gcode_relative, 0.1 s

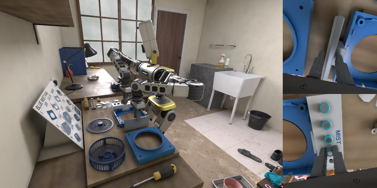R 301 65 88, 1 0 -100, 12 -99 0, 14. L 312 320 87, -1 0 -100, -2 -100 0, 24. Base. Camera 590 958 514, -40 -84 -36, -91 42 3

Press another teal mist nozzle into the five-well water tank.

T1 G91 G1 X0.0 Y0.0 Z0.0 A0.0 B-0.2 C0.0 S26.1
